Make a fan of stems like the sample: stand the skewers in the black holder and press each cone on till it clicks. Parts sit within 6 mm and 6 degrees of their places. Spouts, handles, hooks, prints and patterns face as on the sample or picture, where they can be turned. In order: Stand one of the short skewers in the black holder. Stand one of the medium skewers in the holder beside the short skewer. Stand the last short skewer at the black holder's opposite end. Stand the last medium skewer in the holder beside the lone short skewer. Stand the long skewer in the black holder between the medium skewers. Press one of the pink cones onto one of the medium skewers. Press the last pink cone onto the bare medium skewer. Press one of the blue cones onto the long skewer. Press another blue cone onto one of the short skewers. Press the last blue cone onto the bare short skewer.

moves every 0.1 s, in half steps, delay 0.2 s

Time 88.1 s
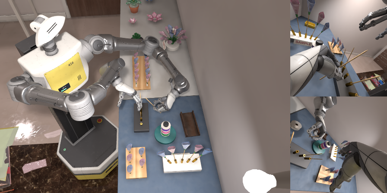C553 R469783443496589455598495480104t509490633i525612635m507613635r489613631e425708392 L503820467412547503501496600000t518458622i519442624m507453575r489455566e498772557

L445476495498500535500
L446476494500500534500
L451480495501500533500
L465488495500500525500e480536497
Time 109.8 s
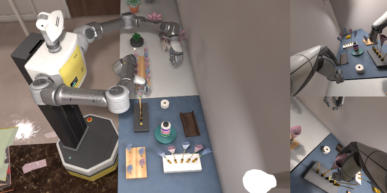C553 R484802483500598481600500504047t513519634i526582636m507582635r489543571e462722410 L537792534487594469460524589005t517464622i518435624m507453580r489456571e459761612

R500462497
R499480479503500500500
R498496452
R495504424504502501500
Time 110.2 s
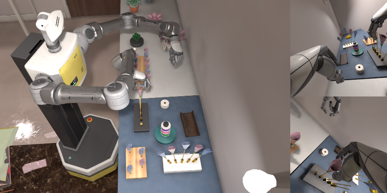C553 R484793484501598480600500504047t513519634i526582636m507582635r489543571e461716410 L537791534487594469460524589005t517464622i518435624m507453580r489456571e459761612

R493508407
R493512398503502500500e465512400
R493516398503502500500
R494518399503502500500
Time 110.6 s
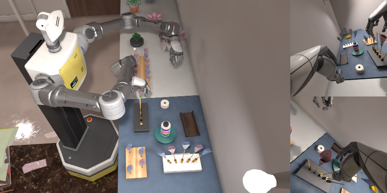C553 R484793469500599483600501503047t513519634i526582636m507582635r489543571e456715394 L537792533487594469460524589005t517464622i518435624m507453580r489456571e459761612

R494518399
R496520398501500501500
R493522398504500501500
R496522398504502501500
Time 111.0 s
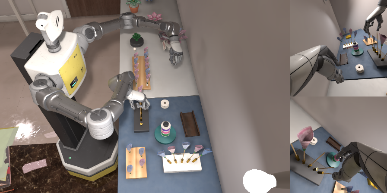C553 R483797450500599486600500502047t513519634i526582636m507582635r489543571e445717372 L537791534487594469460524589005t517464622i518435624m507453580r489456571e459761612

R496524398504502501500
R497526400504500499500
R499528401504498499500
R499528401506498500500
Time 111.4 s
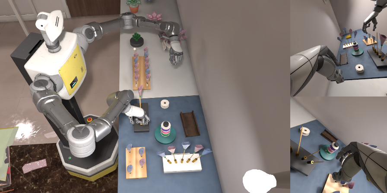C553 R482803425499599489600502502047t513519634i526582636m507582635r489543571e428719354 L537791534487594469460524589005t517464622i518435624m507453580r489456571e459761612

R501528401506500500500
R506528400506498500500
R508528403507496499500
R511526405509496497500
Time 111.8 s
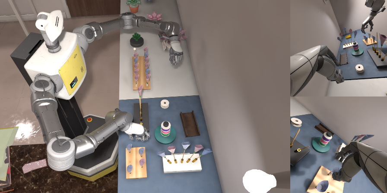C553 R482809403499600492600501503047t513519634i526582636m507582635r489543571e411720342 L537791534487594469460524589005t517464622i518435624m507453580r489456571e459761612

R515520418507496499500e468496487
R515510441507496499500e489496497
R512504466
R504500487501500499500
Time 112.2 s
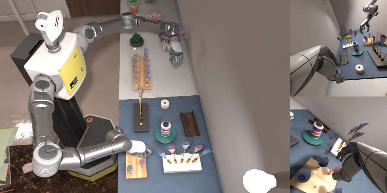C553 R484815383499600498600501507047t513519634i526582636m507582635r489543571e399720338 L537791533487594469460524589005t517464622i518435624m507453580r489456571e459761612

R500498497
hold
hold
hold
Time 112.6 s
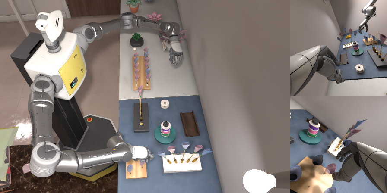C553 R486816379500600500600500507047t513519634i526582636m507582635r489543571e398720337 L537791533487594469460524589005t517464622i518435624m507453580r489456571e459761612

hold
R497500503
R499500504
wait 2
R497498500
